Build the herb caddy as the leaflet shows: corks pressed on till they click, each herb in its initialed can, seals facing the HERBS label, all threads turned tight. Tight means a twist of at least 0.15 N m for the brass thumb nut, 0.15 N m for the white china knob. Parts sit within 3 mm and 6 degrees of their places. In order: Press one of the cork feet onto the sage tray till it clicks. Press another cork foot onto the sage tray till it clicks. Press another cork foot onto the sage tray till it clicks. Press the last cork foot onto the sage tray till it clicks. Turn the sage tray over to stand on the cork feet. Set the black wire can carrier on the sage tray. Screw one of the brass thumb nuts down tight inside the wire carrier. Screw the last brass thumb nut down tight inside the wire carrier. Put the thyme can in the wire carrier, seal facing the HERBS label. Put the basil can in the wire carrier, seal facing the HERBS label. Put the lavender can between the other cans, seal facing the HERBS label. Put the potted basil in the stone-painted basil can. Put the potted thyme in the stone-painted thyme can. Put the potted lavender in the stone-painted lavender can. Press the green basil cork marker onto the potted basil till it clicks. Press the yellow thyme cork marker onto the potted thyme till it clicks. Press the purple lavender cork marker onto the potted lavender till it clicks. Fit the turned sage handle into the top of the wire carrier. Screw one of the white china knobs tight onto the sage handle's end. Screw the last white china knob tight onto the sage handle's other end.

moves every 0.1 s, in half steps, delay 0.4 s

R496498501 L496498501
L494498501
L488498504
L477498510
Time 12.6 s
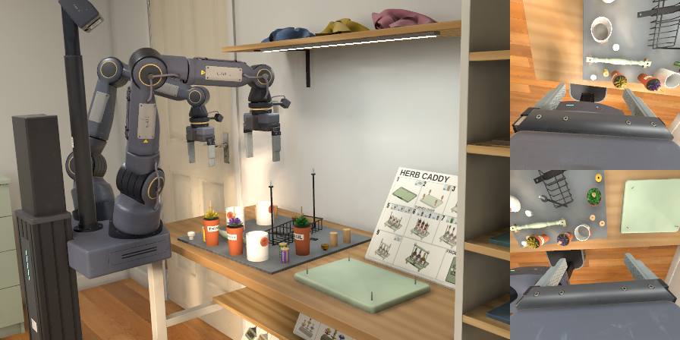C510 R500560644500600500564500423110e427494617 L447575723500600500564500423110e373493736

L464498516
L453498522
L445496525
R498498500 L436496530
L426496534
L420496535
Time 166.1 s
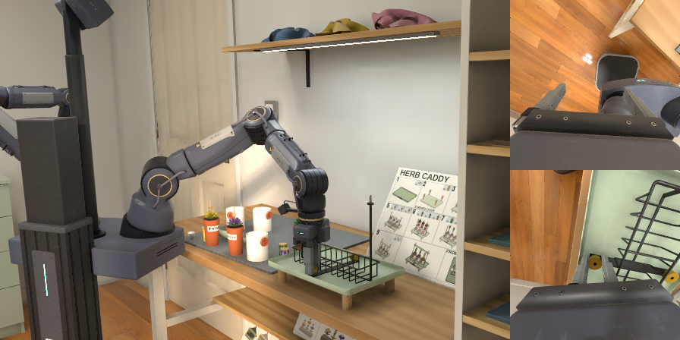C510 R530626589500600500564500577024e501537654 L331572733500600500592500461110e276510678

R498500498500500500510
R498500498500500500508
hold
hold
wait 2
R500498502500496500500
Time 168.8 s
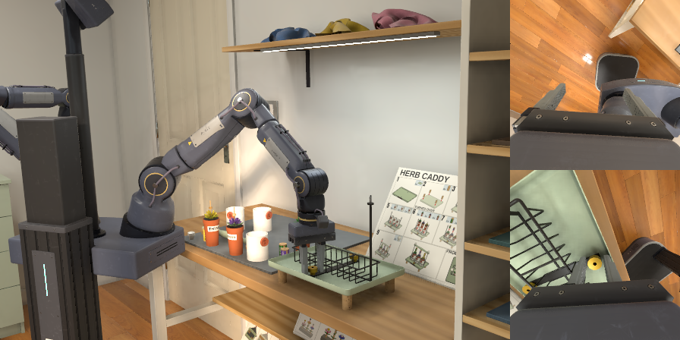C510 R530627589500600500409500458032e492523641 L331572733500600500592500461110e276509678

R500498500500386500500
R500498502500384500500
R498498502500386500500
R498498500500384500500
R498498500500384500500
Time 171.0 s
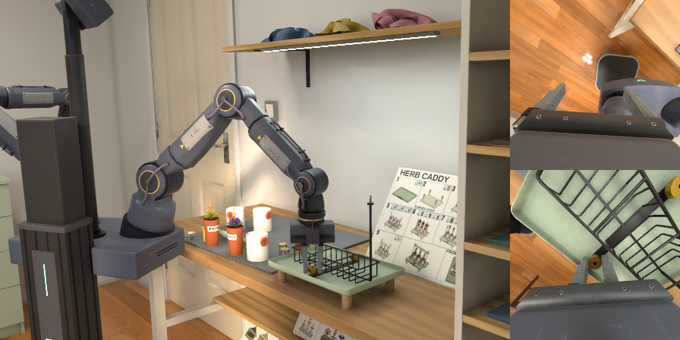C510 R530626589500600500600500496025e483517626 L331572733500600500592500461110e276510678

R500500502500610500500
R500500502500612500500
R500500500500614500500
R500500500500614500500
R500500500500614500500
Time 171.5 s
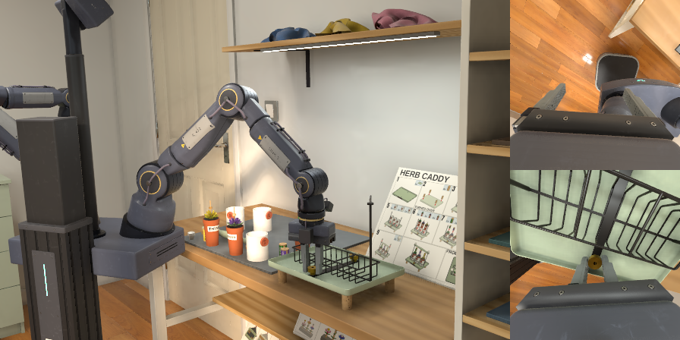C510 R530627589500600500582500443025e485518628 L331572733500600500592500461110e276510678

R500500500500614500500e517512528
R500500500500616500500
R500500500500614500500
R500500500500612500500
R500500500500612500500
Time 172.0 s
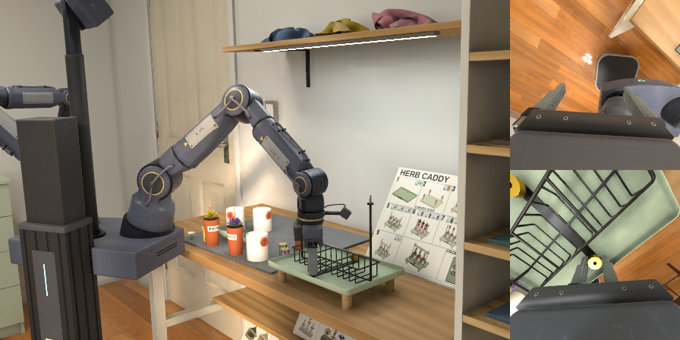C510 R530627589500600500488500401025e488520634 L331572733500600500592500461110e276510678

R500500498500616500500
R500500498500614500500
R500500498500614500500
R498500498500614500500
R498500498500614502500
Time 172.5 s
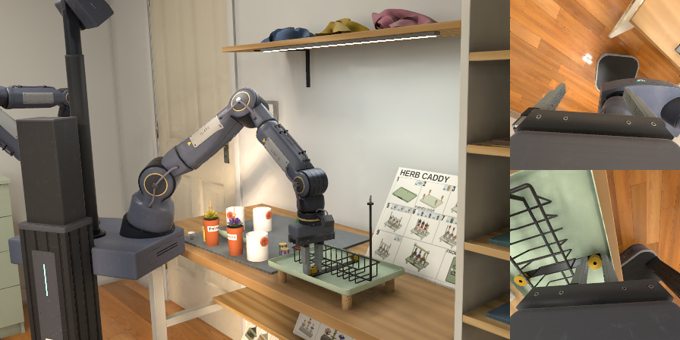C510 R530627589500600500407500463025e492523641 L331572733500600500592500461110e276510678

R498500498500614502500e519526527
R498500500500614500500
R498500500500612500500
R498500500500614502500
R498500500500614502500
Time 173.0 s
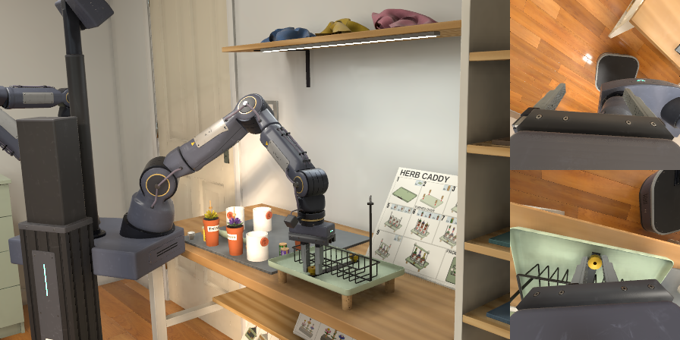C510 R530627589500600500424500565025e495528646 L331572733500600500592500461110e276510678

R498500500500616500500
R498500500500614500500e513528520
R498500500500600500500
R498500500500578500500
R498500500500550500500
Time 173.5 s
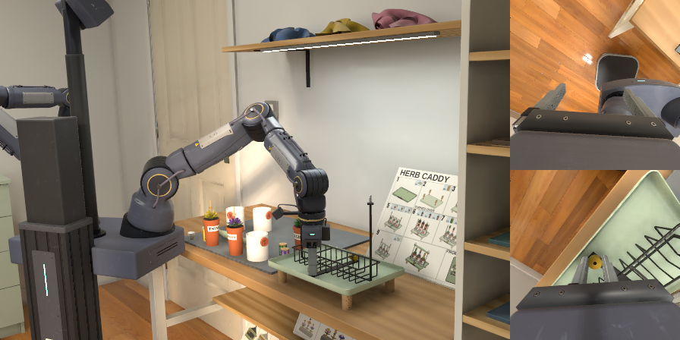C510 R530627589500600500521500598025e499534652 L331572733500600500592500461110e276509678

R498500500500522500500
hold
hold
R498500500500500500510
R498500500500500500508
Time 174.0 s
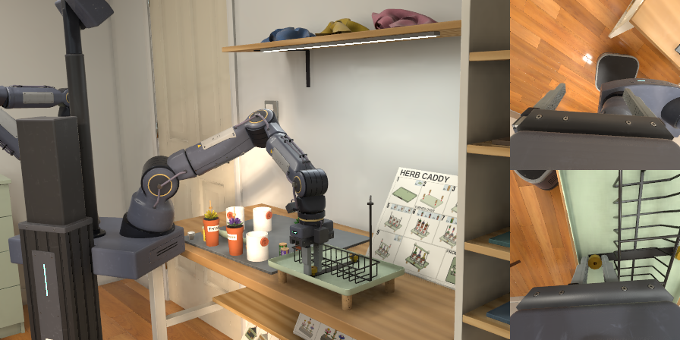C510 R530627589500600500580500560025e502539656 L331572733500600500592500461110e276509678

hold
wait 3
R498498500500496500500
R498498500500476500500
R498498500500450500500
R500498500500420500500
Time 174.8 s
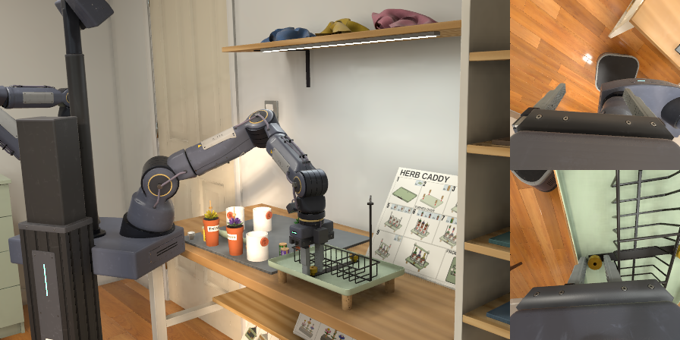C510 R530627589500600500581500559033e502539656 L331572733500600500592500461110e276509678

R500498500500398500500e492484489
R498498500500386500500
R498498500500386500500
R498498498500386500500
R500498500500386500500
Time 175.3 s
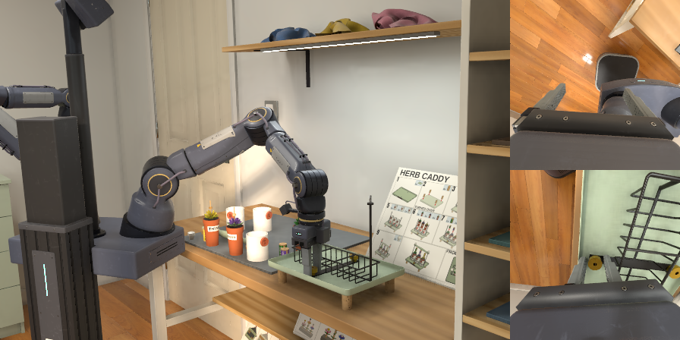C510 R530627589500600500555500583033e501537654 L331572733500600500592500461110e276509678

R500498500500388500500
R498498500500386500500e489482482
R498498500502384500500
R498498500502386500500
R498498500500388498500
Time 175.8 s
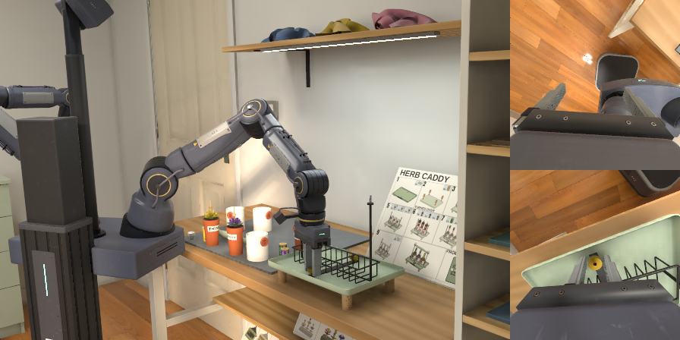C510 R530627589499600500452500588033e498531649 L331572733500600500592500461110e276509678

R498498500500386500500
R498498500500384500500
R500498500500386500500
R498498500500388500500
R498498500500386500500
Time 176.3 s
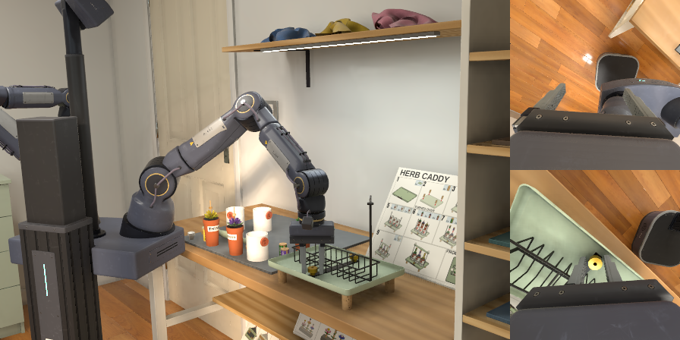C510 R530627589500600500400500500033e494525643 L331572733500600500592500461110e276509678

R498498500500386500500
R500500500500386500500
R500498500500386500500e489494483
R498498500500386500500
R498498500500384500500
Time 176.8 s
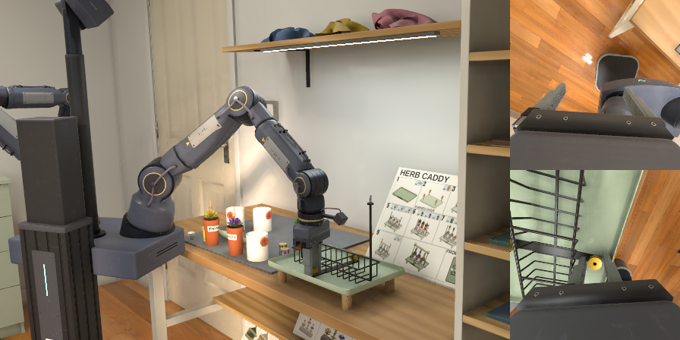C510 R530627589500600500453500412033e490521637 L331572733500600500592500461110e276509678

R498498500500388500500
R500498500500386500500
R498498500500390500500
R498498500500412500500
R498500502500434500500
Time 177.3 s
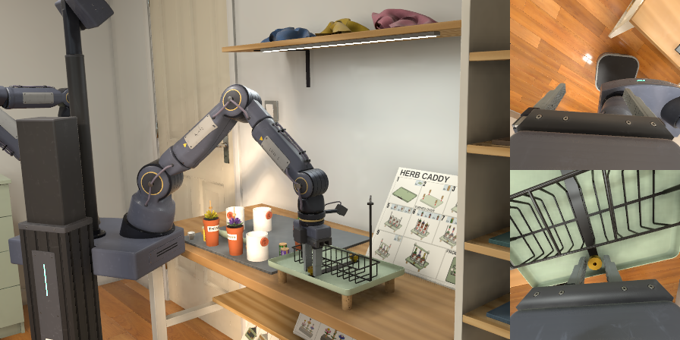C510 R530627589500600500556500417033e486519631 L331572733500600500592500461110e276510678

R500500502500464500500
R498498500
hold
R498498500
R500498500500500498467
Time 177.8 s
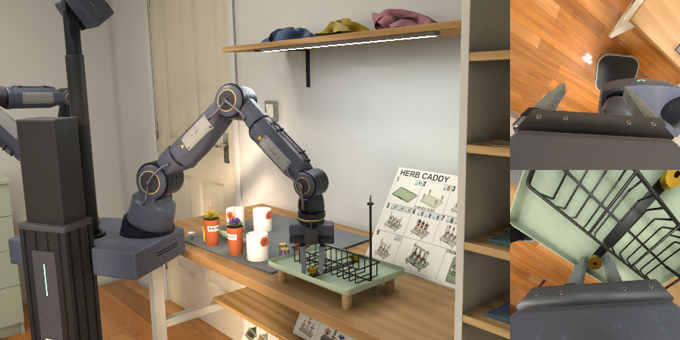C510 R530627589500600500600500492033e484518626 L331572733500600500592500461110e276510678

hold
hold
R498500502
hold
hold
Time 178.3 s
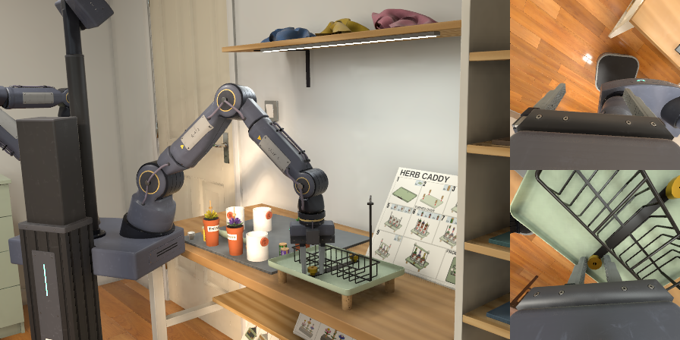C510 R530627589500600500600500497033e483518626 L331572733500600500592500461110e276510678

R498500502500504500500
R498500502500524500500
R498500502500550500500
R498500502502580500500
R498500502502602500500
R498500502500612500500
R500500502500614500500
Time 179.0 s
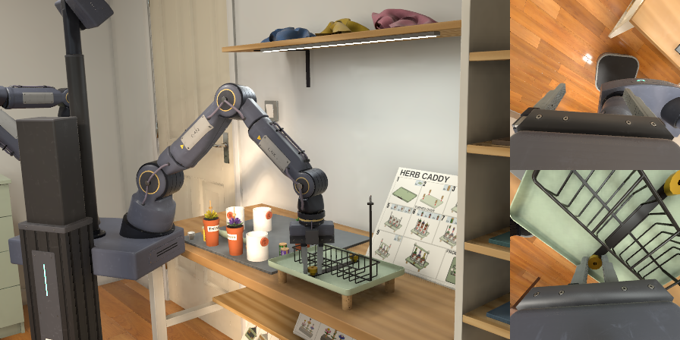C510 R530627589500600500599500489025e483518627 L331572733500600500592500461110e276510678

R500500502500614500500
R500500500500614500500
R500500500500616500500
R500500500500612500500e519512527
R500500500500616500500
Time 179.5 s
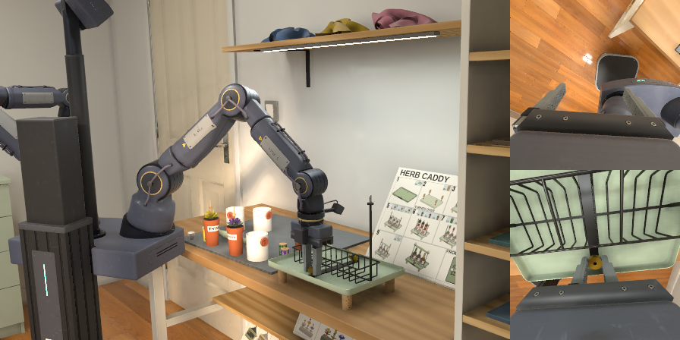C510 R530627589500600500551500414025e486519631 L331572733500600500592500461110e276510678

R500500500500614500500
R500500500500612500500
R500500500500616500500
R500500500500614500500
R500500498500614500500
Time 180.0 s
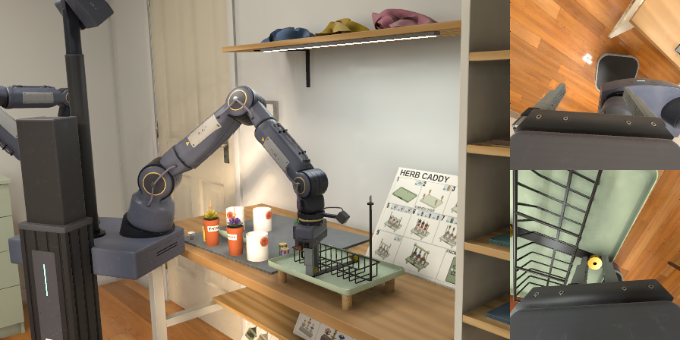C510 R530627589500600500448500415025e490521638 L331572733500600500592500461110e276509678

R498500498500616500500
R498500498500614500500
R498500498500616500500e516524526
R498500498500612500500
R498500500500614500500
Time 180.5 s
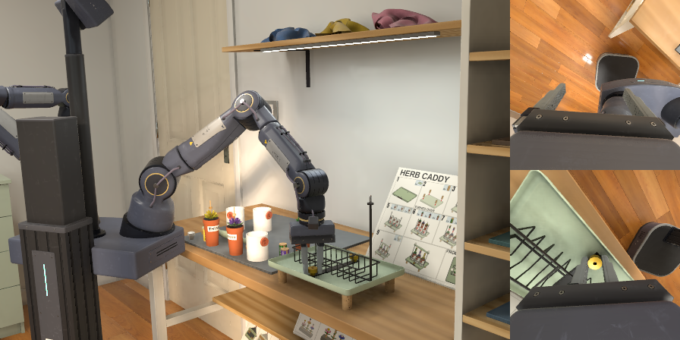C510 R530627589500600500400500505025e494525644 L331572733500600500592500461110e276509678

R498500500500614500500
R498500500500616500500
R498500500500616500500
R498500500500616502500e513530520
R498500500500610502500
